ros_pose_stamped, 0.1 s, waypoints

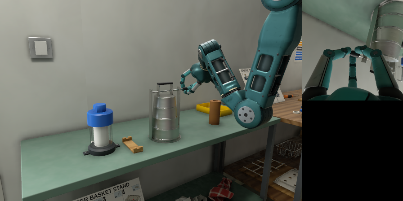R 404 -240 213, 65 -31 -70, 51 86 8, 13, tips 0 -13 152, 13 8 152, -14 8 151. Base. Camera 162 677 363, 41 -89 -22, -91 -42 0
pose: {position: {x: 0.4042, y: -0.2405, z: 0.2126}, orientation: {x: 0.259, y: 0.884, z: -0.066, w: 0.384}}
gripper: {position: 0.0129}
thumb: {thumb_x: 0.0000, thumb_y: -0.0129, thumb_z: 0.1517}
index: {index_x: 0.0131, index_y: 0.0076, index_z: 0.1520}
middle: {middle_x: -0.0141, middle_y: 0.0081, middle_z: 0.1513}
base: {forward: 0.0000, left: 0.0000, turn_left: 0.000}

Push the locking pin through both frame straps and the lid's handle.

pose: {position: {x: 0.4080, y: -0.2359, z: 0.2125}, orientation: {x: 0.259, y: 0.883, z: -0.066, w: 0.386}}
gripper: {position: 0.0007}
thumb: {thumb_x: 0.0000, thumb_y: -0.0101, thumb_z: 0.1502}
index: {index_x: 0.0010, index_y: 0.0045, index_z: 0.1463}
middle: {middle_x: -0.0027, middle_y: 0.0052, middle_z: 0.1464}
base: {forward: 0.0002, left: 0.0000, turn_left: 0.001}
